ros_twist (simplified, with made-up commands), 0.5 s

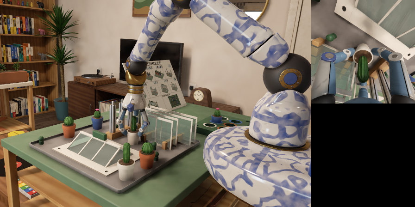R 549 5 55, 0 1 -100, 100 2 0, 45, tips 0 -31 146, 27 16 146, -26 15 146. Base. Camera -59 727 410, 56 -79 -25, -80 -59 6

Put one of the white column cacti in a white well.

twist: {linear: {x: -0.002, y: -0.005, z: 0.169}, angular: {x: 0.00, y: 0.00, z: 0.00}}
gripper: {position: 0.028}
thumb: {thumb_x: 0.000, thumb_y: 0.014, thumb_z: -0.007}
index: {index_x: -0.017, index_y: -0.010, index_z: -0.012}
middle: {middle_x: 0.016, middle_y: -0.010, middle_z: -0.010}
cmd_vel: {linear: {x: 0.000, y: 0.000}, angular: {z: 0.000}}
